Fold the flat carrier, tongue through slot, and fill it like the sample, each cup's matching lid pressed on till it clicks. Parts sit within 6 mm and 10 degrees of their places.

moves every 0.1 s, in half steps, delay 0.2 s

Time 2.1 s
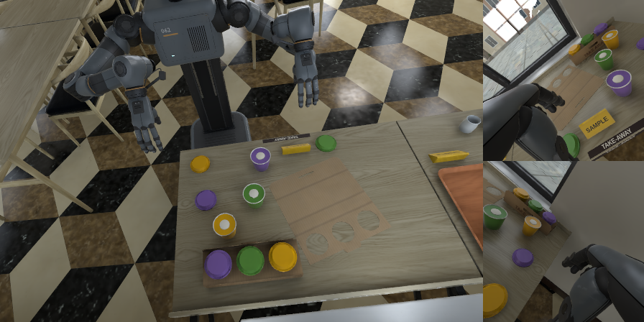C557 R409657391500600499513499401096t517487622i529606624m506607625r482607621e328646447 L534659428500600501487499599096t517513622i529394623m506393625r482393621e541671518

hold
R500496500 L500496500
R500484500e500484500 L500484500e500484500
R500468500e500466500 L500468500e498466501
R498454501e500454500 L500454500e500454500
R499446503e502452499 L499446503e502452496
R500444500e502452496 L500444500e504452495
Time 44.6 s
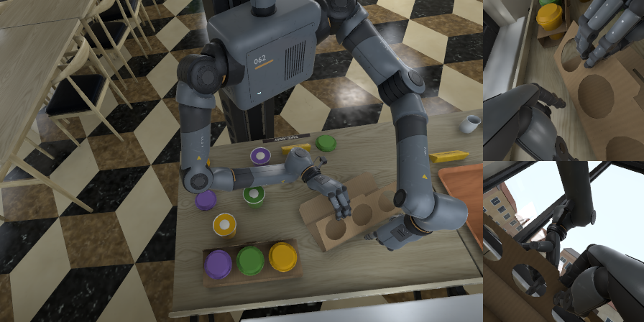C557 R557688326536556426535418455000t517538624i524552625m506551623r487549621e446661351 L586697316526590535577459549070t517513622i529398625m506456575r487459567e598633396

L501500502
hold
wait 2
R499500503
R498500504
hold
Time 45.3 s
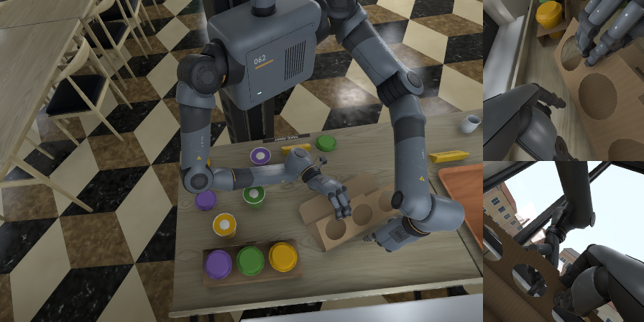C557 R557688326536556426535418455000t517538624i524552625m506551623r487549621e446661351 L586699315526590534577459549070t517513622i529398625m506456575r487459567e597633395

hold
hold
Rm500499500r500498499 L497510507497502499500
L494518513
Rt501515495 L492524520498502501500
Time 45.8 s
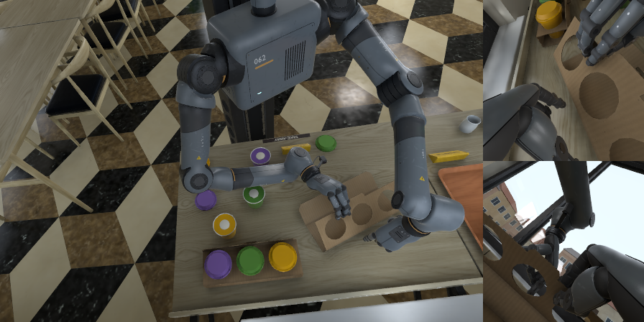C557 R557688327536556426535418455000t517538624i524552625m506551623r487549621e446661351 L586699315526590534577459549070t517513622i529398625m506456575r487459567e597633395

R499500503 L492522520498502501500
R497508507504500502500 L492518517
R495516511508500504500 L493512512
R494524516511500505500 L494506509502490499500
R492532517511502505500 L495502511503482498500
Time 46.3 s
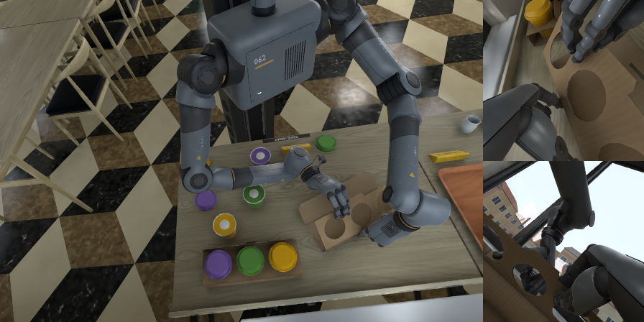C557 R556689327536558427536419454000t517538624i524552625m506551623r487549621e446661351 L584704320527591532578460549070t517513622i529398625m506456575r487459567e599637400

R494538516509502503500e501506509 L493500512505472497500i500495498
R495538511507500503500t501514495i499491497r499500500 L493498512507466496500i501494498
R497534507 L491498511508464494500i501493497
R498534504 L491498511508464494500i501493497
R499526503 L491498511507464496500
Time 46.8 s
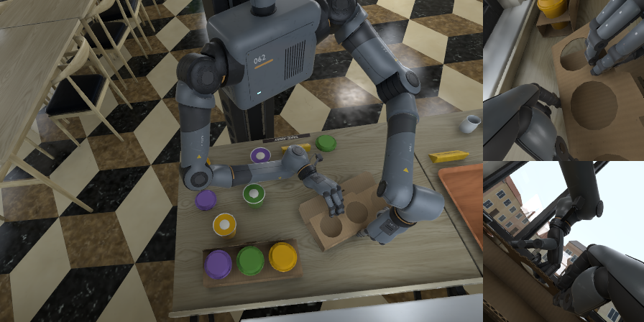C557 R554697332534563430538423449000t517536624i524553626m506553623r487549621e445663354 L582704323521589541564456563071t517513622i529397624m506456575r487459567e601639403

R499520503 L491498508506464498500
Ri499490496r500501500 L491500508504464499500
L491500508502466499500
R502512499t500519494m500497500r500498499 L491500508499466498500
L491500508499468498500
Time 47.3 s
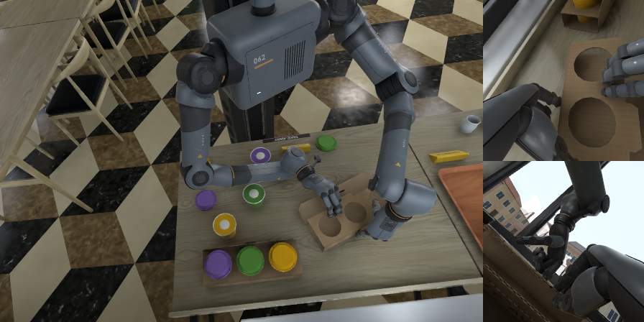C557 R554700333534562430537422449004t517533625i524553626m506554623r487549621e446664355 L579704326508586550538451578071t517513622i529395624m506456575r487459567e602642406

L493504507494474502500
L497508509486484504500e518514538
L500508507482494505500
Rt500515496i500494498m500498500 L503508505483502507500
Rt500505499i500498500m500499500r500499500 L504508502489504505500
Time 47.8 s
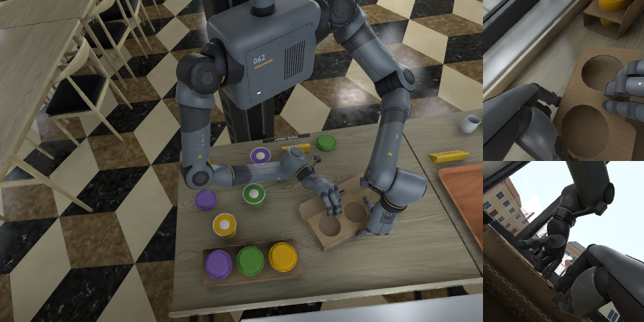C557 R554700333534562430537422449005t517532625i524553626m506554624r487548621e446664355 L576704328497590544519457588072t517513622i529394624m506456575r487459567e604646414

Rt500499500i500501500m500501500r500501500 L503506501495502503500
Ri500502501m500502500r500502500
Rt500500499m500503500r500503500
R501502497t500501499i500504501m500503500r500503500 L502500499500500500500
Rt500498499i501508500m500506500r499508500
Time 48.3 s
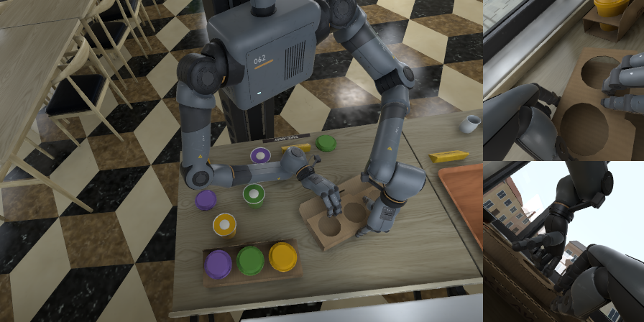C557 R554701333534563430538423448010t517528626i524554626m506555624r487549621e446664355 L577706329494593537522465591072t517513622i529394624m506456575r487459567e606648419

R502500496t500494498i502517498m500511500r499514501
R501498497501500502500t500492498i502519497m500511500r499511500
R498496504502500503500t500497499i502516496m500507501r499510500 Li500497498
R494494513504500502500t500501500i500503500m500503501r499507500 Li500498499
R489490524507500503500i500496501 Lt500498501i500499500
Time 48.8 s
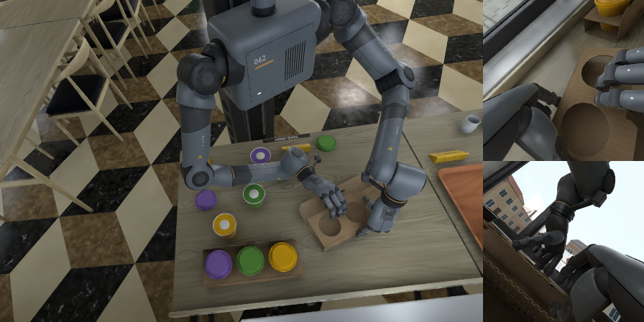C557 R554701333533565431539424448030t517522623i526571624m506567624r486562621e446664355 L577705329494593537521465591072t517514621i529395624m506456575r487459567e606647420

R483486533511500505500 Li500499500
R478484543512500507500
R476484550511502505500e483502514
R475486553511502505500i500499500
R475488553509500503500 L500502500t500497501
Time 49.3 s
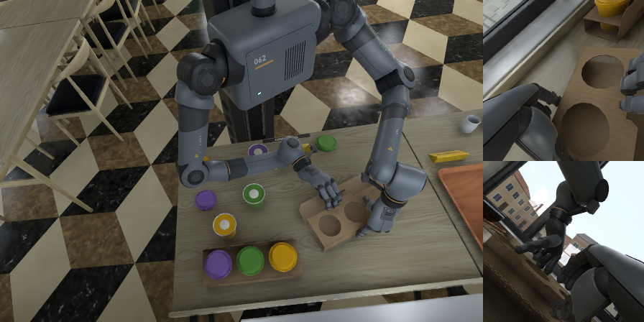C557 R549697343530572437542431441028t517524624i526569624m506568625r485568621e441665358 L577705329494593538521464591072t517514622i529395624m506456575r487459567e606647419

R478494553509500503500
R482502548508500504500
R494512531508500504500
R503522512 Lt500497501
R506524498
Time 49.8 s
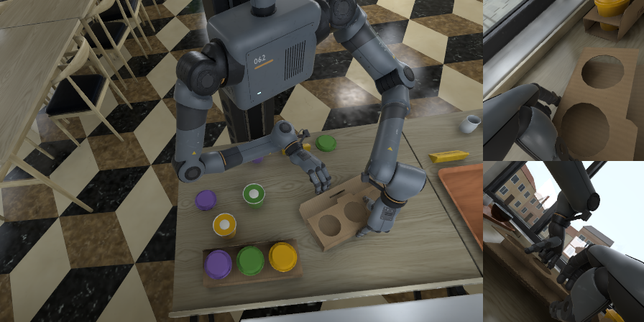C557 R544697355527578443544437436028t517524624i525568624m506568625r485568621e438666363 L577705329494593537521464591072t517514622i529395624m506456575r487459567e606647419

R500526493
R498498501500500500500 Lt499496501
R496498501 L497498499
hold
hold
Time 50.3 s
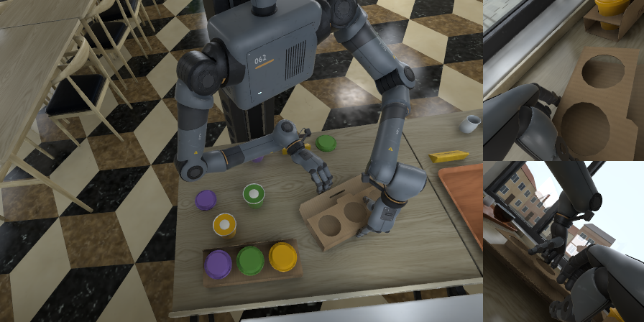C557 R546697356528578444543438435028t517524624i525568624m506568625r485568621e439667364 L577706329494593538521464591071t517513622i529395624m506456575r487459567e606647419

hold
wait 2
L500500500t500498500
hold
R500502500 Lt500499500
hold
